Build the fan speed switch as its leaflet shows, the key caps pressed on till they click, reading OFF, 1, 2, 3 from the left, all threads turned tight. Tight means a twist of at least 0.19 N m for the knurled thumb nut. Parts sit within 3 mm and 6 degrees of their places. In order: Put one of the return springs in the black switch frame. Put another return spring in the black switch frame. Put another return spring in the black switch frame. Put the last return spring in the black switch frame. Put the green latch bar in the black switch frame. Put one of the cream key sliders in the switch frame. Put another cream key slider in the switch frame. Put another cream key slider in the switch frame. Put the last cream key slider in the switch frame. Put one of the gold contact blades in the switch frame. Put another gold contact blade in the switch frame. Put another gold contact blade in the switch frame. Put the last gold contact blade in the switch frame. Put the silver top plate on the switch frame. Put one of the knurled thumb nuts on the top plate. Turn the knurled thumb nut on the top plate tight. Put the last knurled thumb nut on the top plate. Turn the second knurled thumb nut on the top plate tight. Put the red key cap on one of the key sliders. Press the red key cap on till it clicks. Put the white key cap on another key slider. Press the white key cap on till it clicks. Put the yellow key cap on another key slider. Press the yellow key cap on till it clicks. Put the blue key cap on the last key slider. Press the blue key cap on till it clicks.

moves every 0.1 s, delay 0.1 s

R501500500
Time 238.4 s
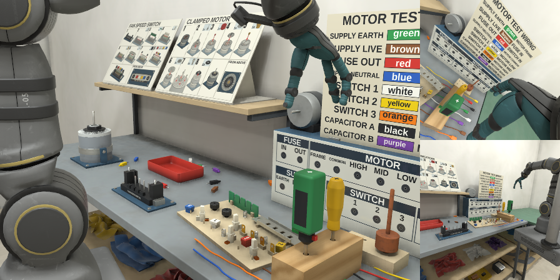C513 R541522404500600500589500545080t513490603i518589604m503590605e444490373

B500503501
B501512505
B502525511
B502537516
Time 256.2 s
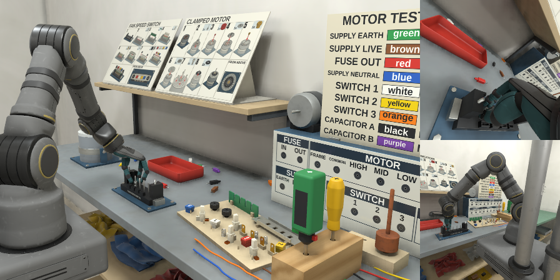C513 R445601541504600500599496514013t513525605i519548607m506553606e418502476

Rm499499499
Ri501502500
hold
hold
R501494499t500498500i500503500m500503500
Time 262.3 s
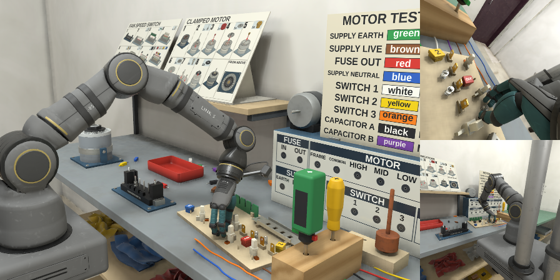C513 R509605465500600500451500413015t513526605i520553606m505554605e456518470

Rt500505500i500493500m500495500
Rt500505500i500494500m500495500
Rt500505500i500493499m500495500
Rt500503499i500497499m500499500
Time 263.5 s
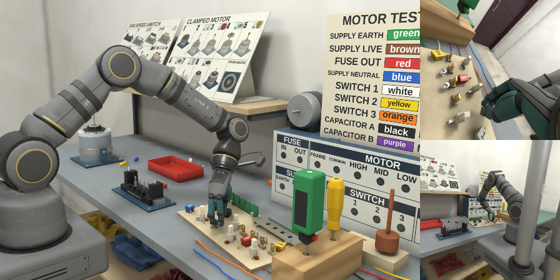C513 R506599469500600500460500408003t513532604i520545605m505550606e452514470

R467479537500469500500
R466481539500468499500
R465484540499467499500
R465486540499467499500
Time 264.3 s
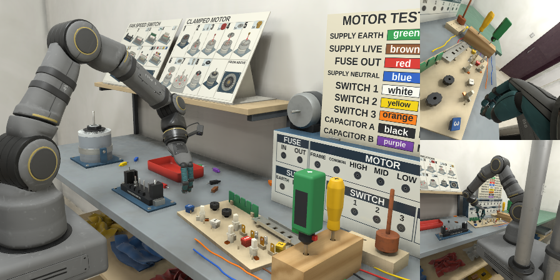C513 R485589493502600500529499404003t513532604i520545605m505549605e431500469

R465492541500466500500
R465492541500466500500
R464494541499466500500
R464495540499466500500
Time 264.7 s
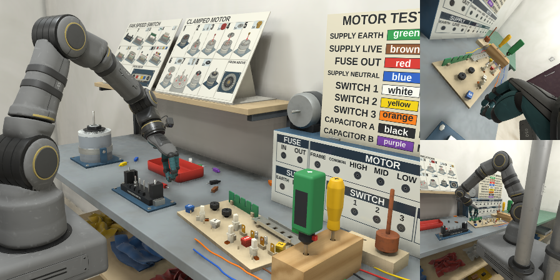C513 R474586507502600500562499421003t513532604i520545605m505549605e424498467

R464496541499466500500
R465498541500466500500
R465500541499467500500
R465503540499467500500
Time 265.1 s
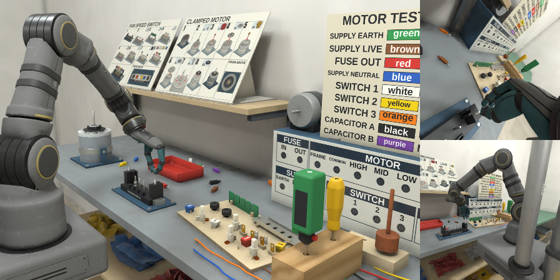C513 R462585520503600500586498449003t513532604i520545605m505549605e420497467

R467507538499469500500e496503506
R470511534500472500500
R478513525500479500500
R486514516500486500500
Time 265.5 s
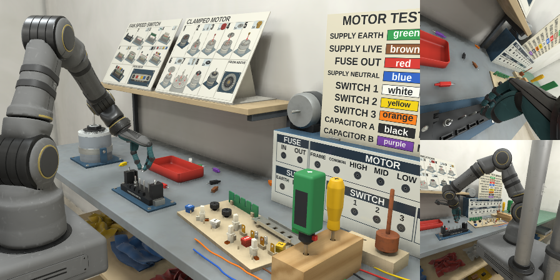C513 R452587532503600499598497480003t513532604i520545605m505549605e418498469

R493510508
hold
R500502501501499500500
hold
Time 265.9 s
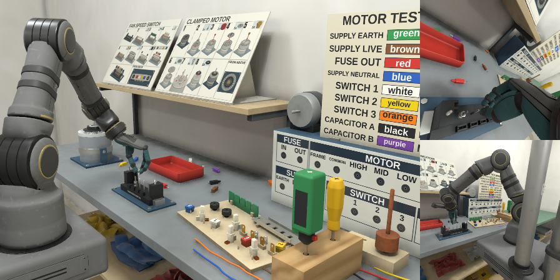C513 R449591535503600499599497489003t513532604i520545605m505549605e417499471

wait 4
R501500499
R502500499
hold
hold
R501499499
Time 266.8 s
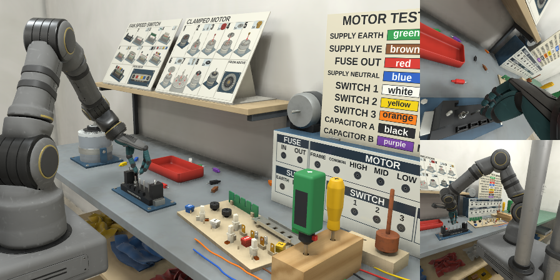C513 R449591535503600500599497489003t513532604i520545605m505549605e417499471

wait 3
R500502500
R500504500
R500506501
R500506501501500499500
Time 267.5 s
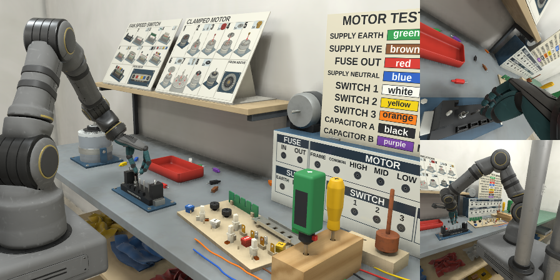C513 R449591535503600500599497489003t513532604i520545605m505549605e417499471

R500508501
R500511500
R500516499
R501519499
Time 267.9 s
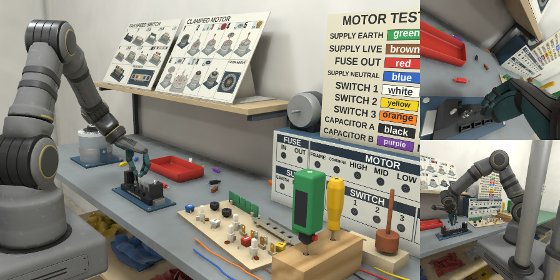C513 R449594535504600501599496489003t513532604i520545605m505549605e417500473

R501519499
R501517499
hold
R501506500
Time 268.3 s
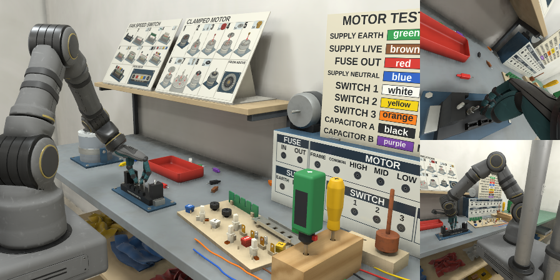C513 R449600535504600501599496489003t513532604i520545605m505549605e417502476

hold
hold
hold
Rt500502499i500499500m500499499
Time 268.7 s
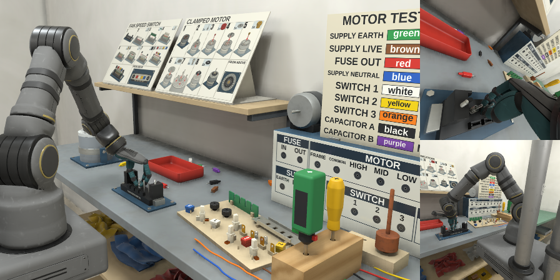C513 R449601535504600501599496489003t513532604i520545605m505549605e417502477

Rt500501500i500499500m500499500
Rt500499500i500501500m500501500
Rt500499500i500502500m500501500
Rt500498500i500503500m500502500
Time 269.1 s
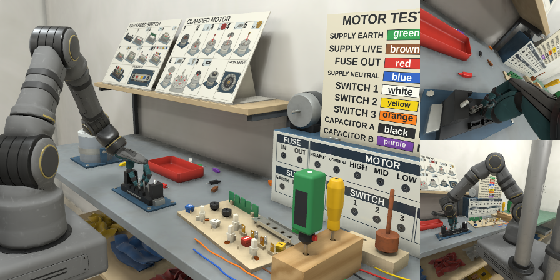C513 R449601535504600501599496489005t512531604i520545605m505551605e417503477

Rt500497500i500503500m500503500
Ri500503500
Rt500498500i500504500m500501500
Rm500499500
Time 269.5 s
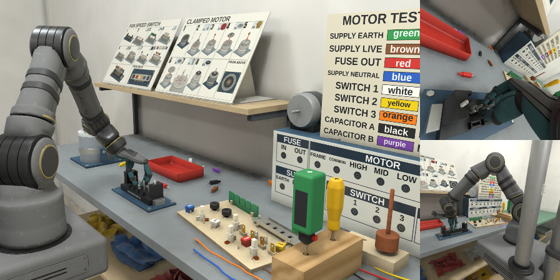C513 R449601535504600501599496489010t512528604i520549605m505553605e417502477

Rt500499500
Ri500501500
Ri500501500
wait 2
R500494499t500497500i500503500m500502500
R501487499
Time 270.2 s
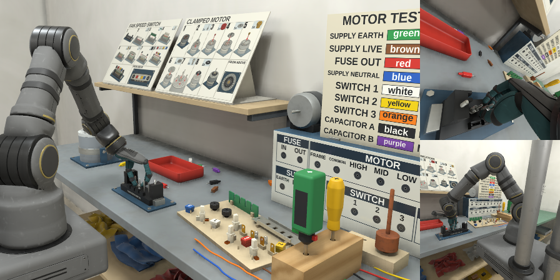C513 R449601535504600501599496489013t512527604i520552605m505552605e417502477

R504477496i500502500m500502500
R509470491500502501500
R521466481500505501500
R532466470500507501500
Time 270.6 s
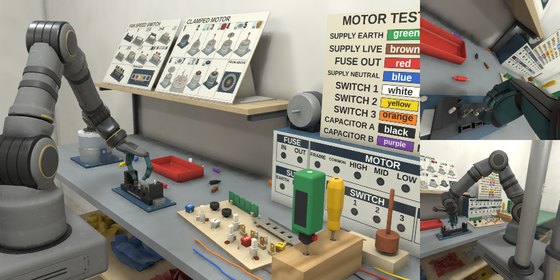C513 R450594534504600501599496488018t512524604i520555605m505554605e417500473

R543472460500509501500
R548479454500511501500
R551487451500512501500
R552492450500512501500
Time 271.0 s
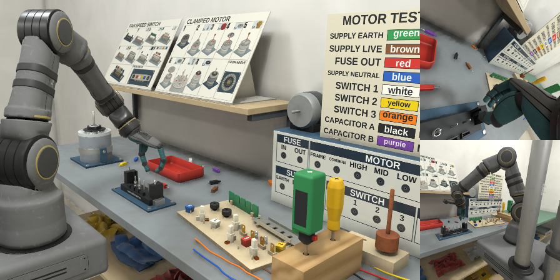C513 R463586522503600501598497479018t512524604i520555605m505554605e419495463

R553496449500512500500
R553499449500512500500
R553501449500513500500
R552503449500512501500
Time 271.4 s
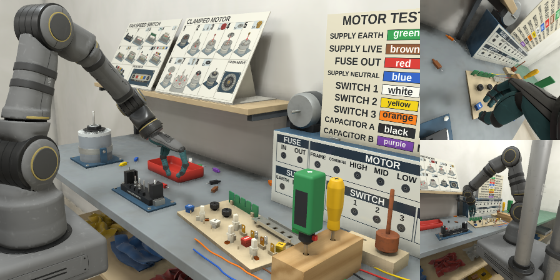C513 R480584506502600501594498466018t512524604i520555605m505555605e420493456

R553505450500512501500
R553506450499512501500
R553508450499512500500
R552509449500512500500
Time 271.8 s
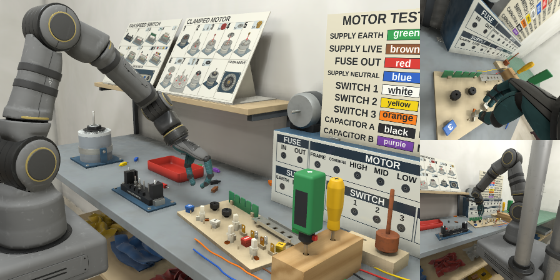C513 R496586490501600500589499454018t512524604i520555605m505555605e424493455

R552510449500512500500
R552511449500512500500
R552512450500512500500
R552513451500512500500
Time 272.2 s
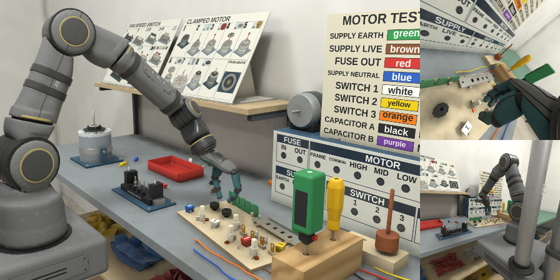C513 R513589474500600500582500442018t512524604i520555605m505555605e432496457

R549514453500511500500
R544515458500510500500
R534514467500508500500
R523513477
